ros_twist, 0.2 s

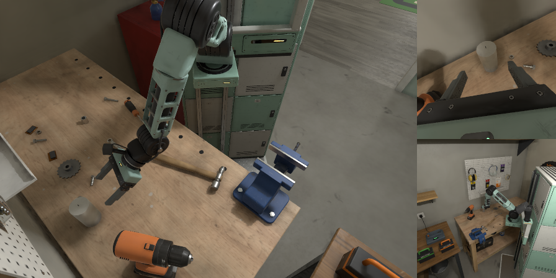R 684 -490 142, 37 -73 -58, -89 -45 1, 88. Camera 1038 -190 826, -61 3 -79, 6 100 -1

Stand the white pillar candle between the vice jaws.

twist: {linear: {x: 0.031, y: -0.079, z: -0.016}, angular: {x: 0.00, y: 0.00, z: 0.02}}
gripper: {position: 0.088}
